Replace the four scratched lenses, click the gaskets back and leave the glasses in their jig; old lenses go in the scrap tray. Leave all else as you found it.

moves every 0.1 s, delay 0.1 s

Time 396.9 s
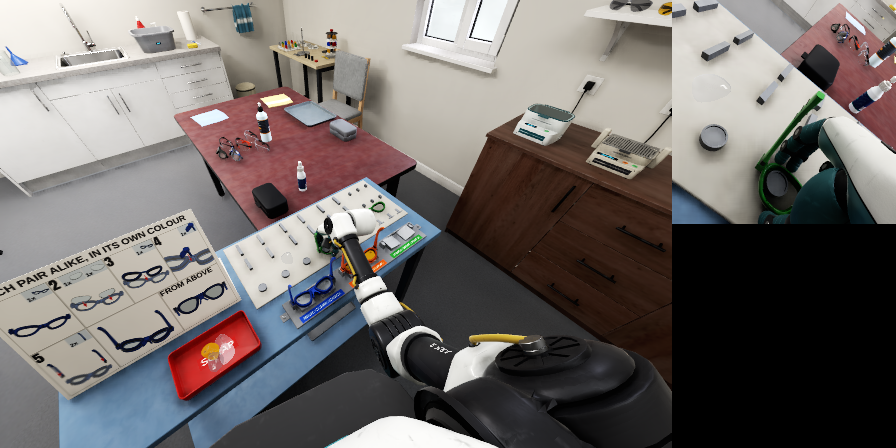C547 R492674382495600497431498572046t515516624i524577625m506577625r490541566l478539559e530627290 E477547

Rt500504500i500495500m500495500
Rt500504500i500499500m500498500
Ri500498499m500498499
Rt500511498i499495499m500495498r500500497l501500498
Rt501517497i499491499m500492498
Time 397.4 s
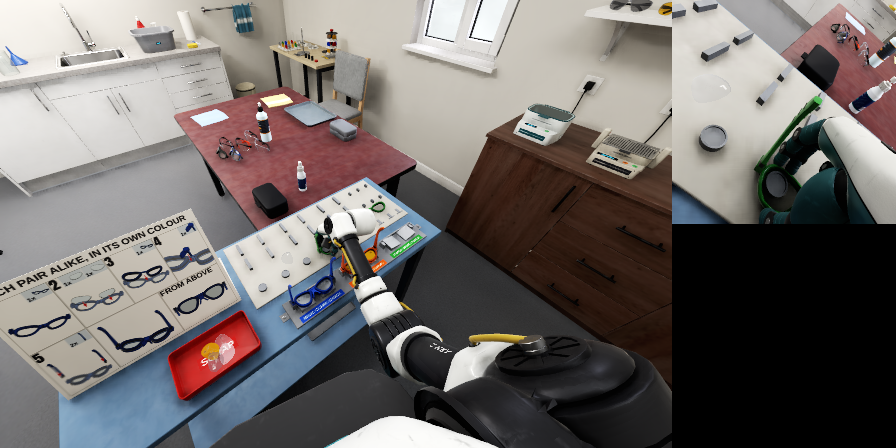C547 R492674382495600497431498572041t515518625i524575625m506574625r490541566l478539559e530627290 E477547

Rr500500497l501501497
Rt501517497i499490499m500491498r500500497
Ri499490498r500500497l500500498
Rr500500497l500500498
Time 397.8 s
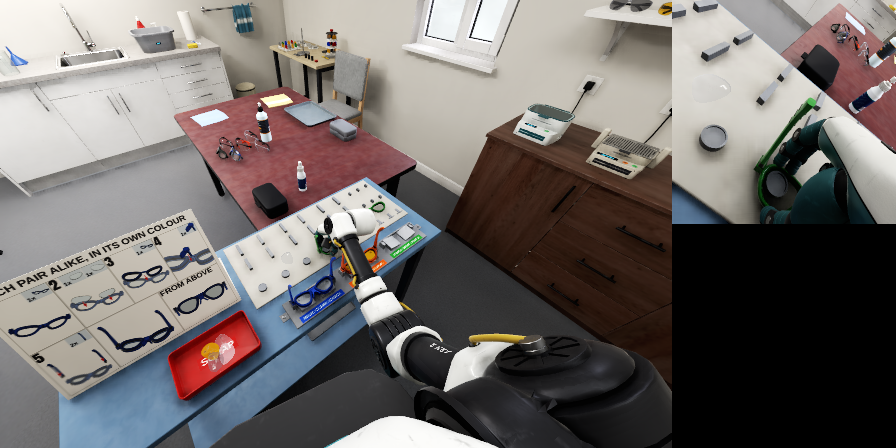C547 R492674382495600497431498572039t515520624i524573626m507574625r490541563l479540556e530627290 E477547

Rt501517496r500500497l500500498
hold
Rm499491498r500501497l500501498
R498498498
R496498498
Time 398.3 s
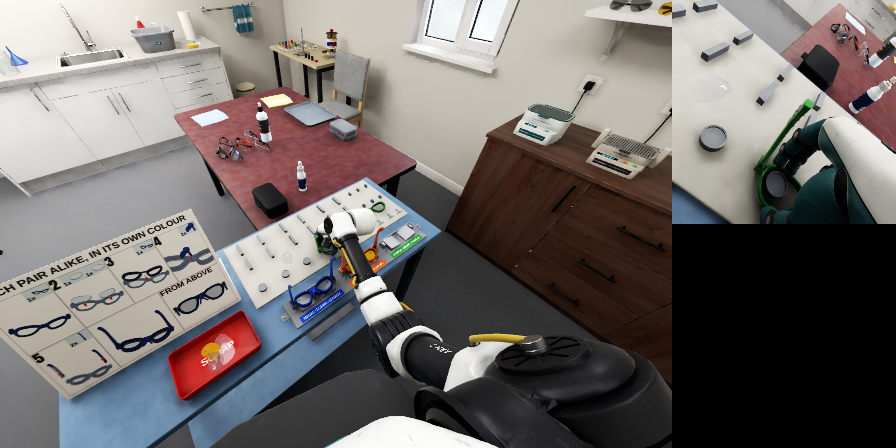C547 R492674382495600497431498572038t515520624i524573626m507573625r490541559l479540553e530627290 E477547

R495498497r499501499l500501498
R494499497t502516497i499492499m500493498
R495499497t501507499i500497499m500497499r500500499l500500499
Rt500499500i500501500m500501500r501499501l500499501
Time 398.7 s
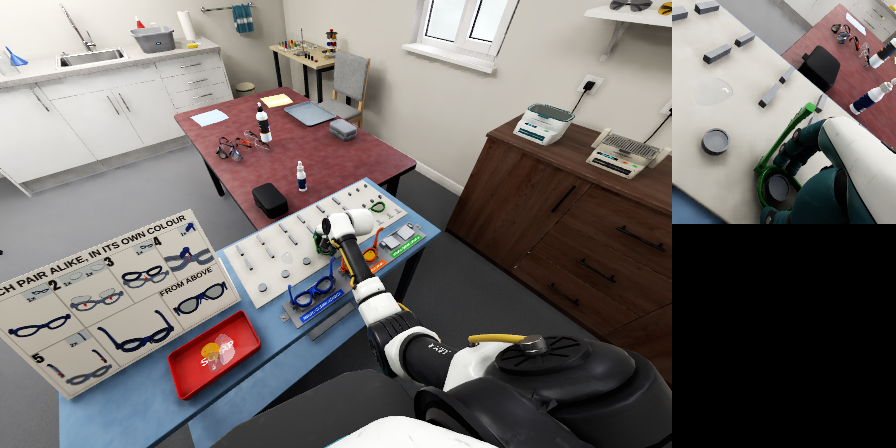C547 R491674382495600497431498572038t515519624i523573625m506573625r490542557l478542551e529627290 E477547

Rt500498500i500503500m500503500
Rt500497500i500504500m500504500
hold
Rl501500501
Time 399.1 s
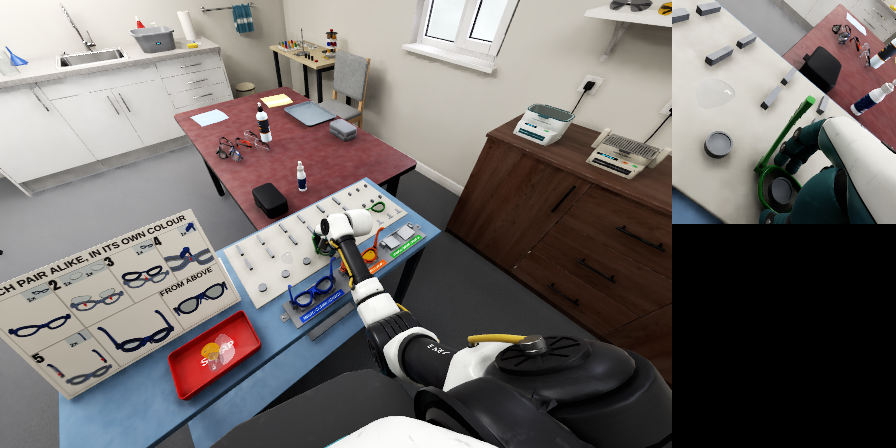C547 R490674382495600497431498572044t515517624i523576625m506576625r491541558l478541552e529627290 E477547

Rr499500503l501498502
Rt500501500r499499504l501499505
Rr500498504l500499505
Rr500498503
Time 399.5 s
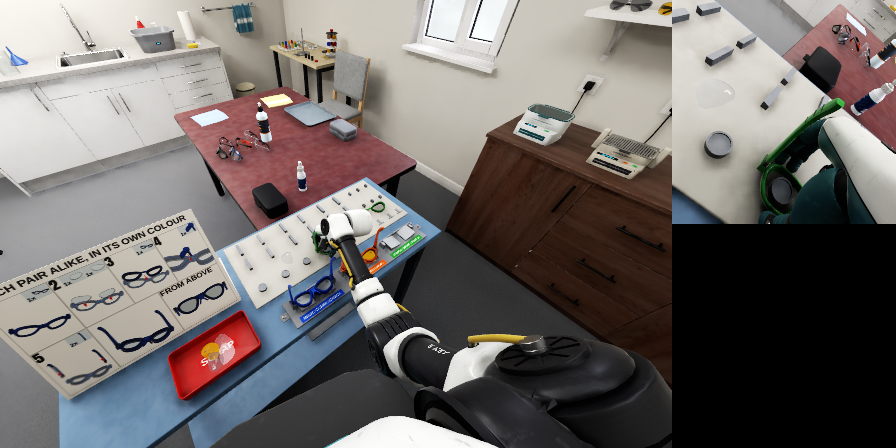C547 R490674382495600497431498572047t515516624i524577625m506577625r490540560l479539554e529627290 E477547

Rr500500502
R500498499500500501500r500500502l500500502
R501498500499499502500
R502499500499499502500r500500502
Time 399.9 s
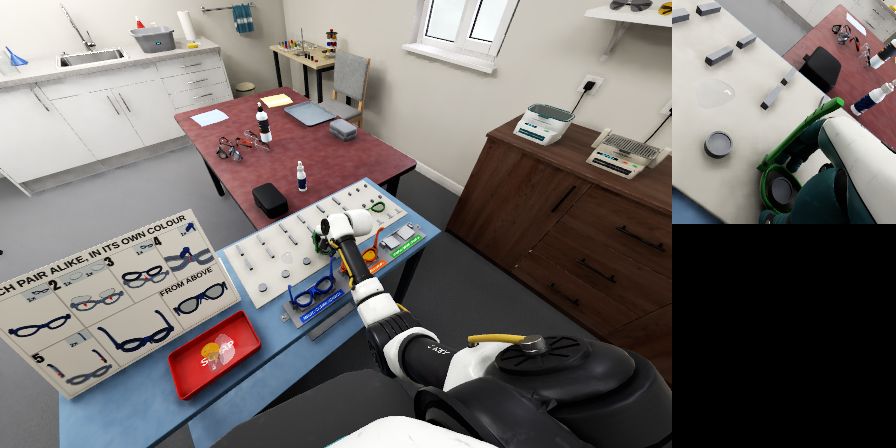C547 R490674382494600497431498572046t515516624i524577625m506577625r490539564l478539558e529627290 E477547

Rr500501501
R500499499500499501500r500501501
Rt500502500i500498500m500498500r500501501
R500499499500500500500t500505500i500495500m500495500
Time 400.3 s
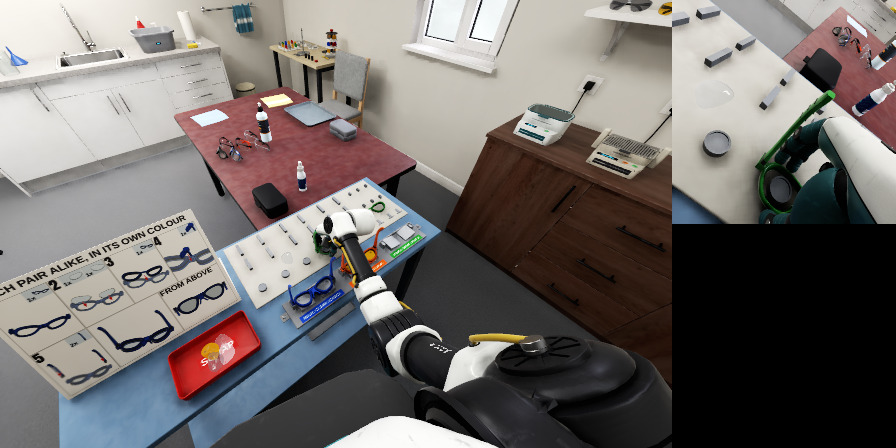C547 R491674382492600496430497571046t515517624i524577625m506577625r490540565l478539559e530626291 E477547

Rm500495500
Rt500501500i500495500m500495500
Rt500505499i500498499m500498499
Rt500512498i499496499m500496498r500500498l501500498
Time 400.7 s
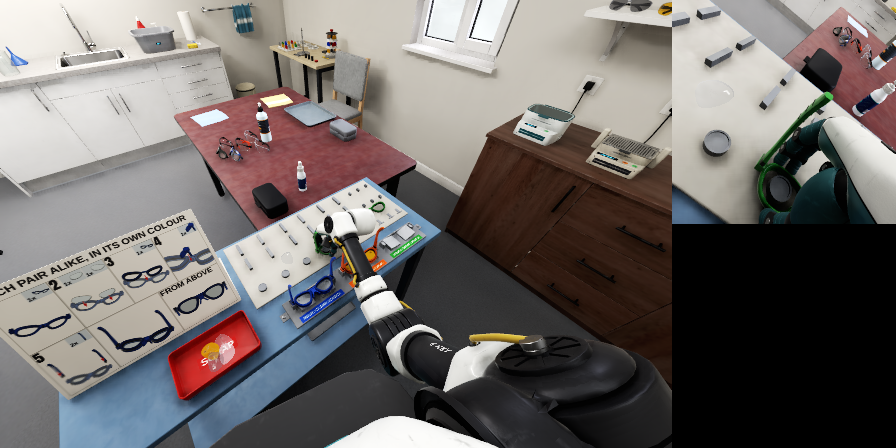C547 R491674382492600496430498571041t515518625i524574626m506574626r490540566l478539559e530626291 E477547

Rt501519497i499493499m500494498r500500497
Rt501519496m500493498l501501497
Ri499491498m500492498r500500497
Rr500500497l500500498
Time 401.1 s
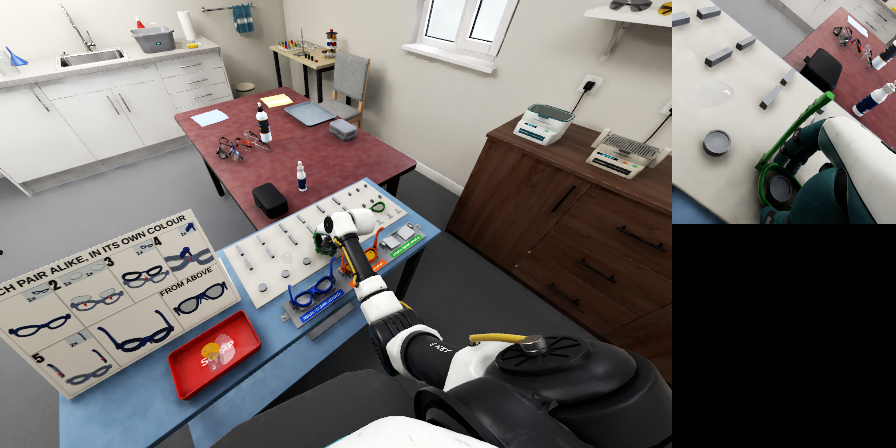C547 R491674382492600496430498571039t515520624i524574625m506574625r490540563l479540557e530626291 E477547

Rm500491497r500500497l500500498
Rm500491498r500500497l500500498
R499496498
R499489498r500501497l500501498
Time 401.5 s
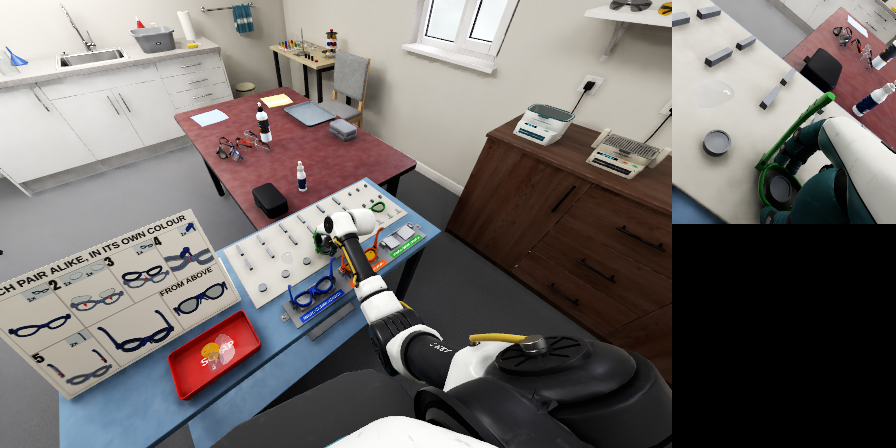C547 R491675382492600496430498571039t515520624i523574625m506573625r490540560l479540554e530626291 E477547

R501482500
R507481504
R515483509r499501499l500501498
R525489514499500500500
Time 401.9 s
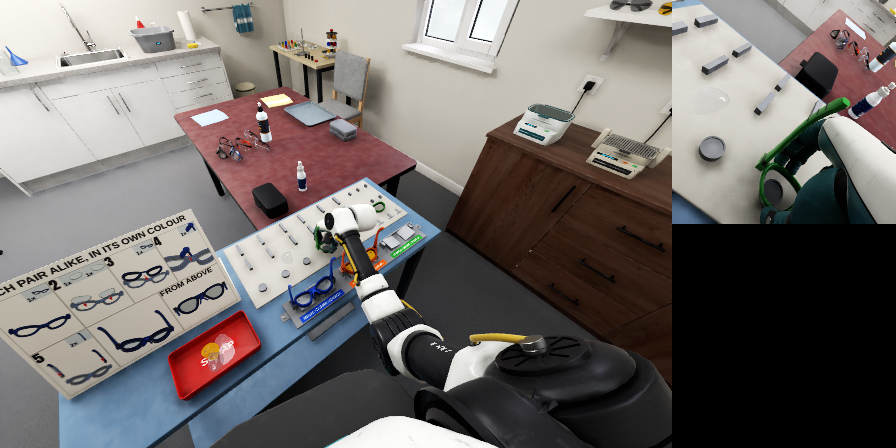C547 R492670383492600496430497571039t515519624i523574625m507573625r490541557l479541552e531626291 E477547

R532491518499500501500
R534493520499500501500t502518497r500501499
R534493521
R534493521499500500500
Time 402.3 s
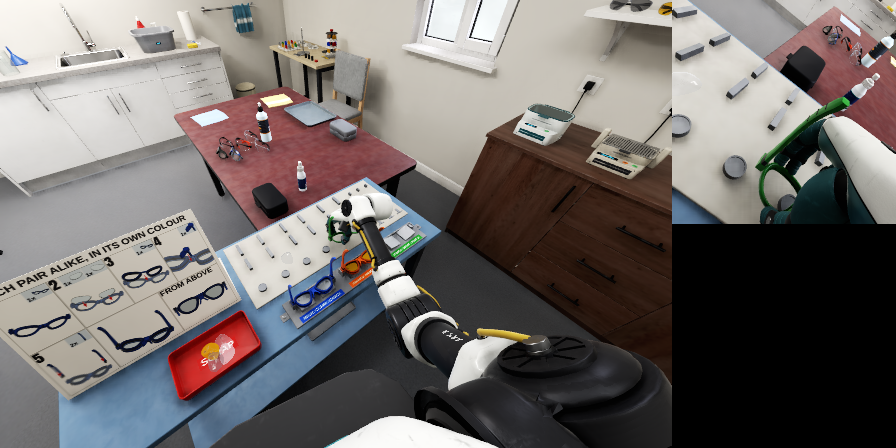C547 R503666389491599495430498571039t515519624i523574625m507573625r490542557l478542551e539623298 E477547

R535493520
R535493520
R535493519499500500500
R535493518
